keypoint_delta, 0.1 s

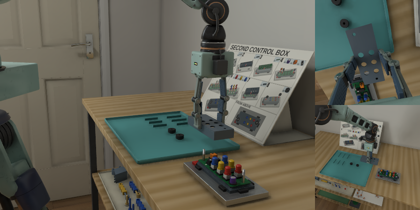R 142 250 854, 0 100 0, 93 0 35, 57. Base. Camera 338, 0 24 97, 100 0 0

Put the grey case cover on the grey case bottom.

R500489449509500503491500497 B500500500
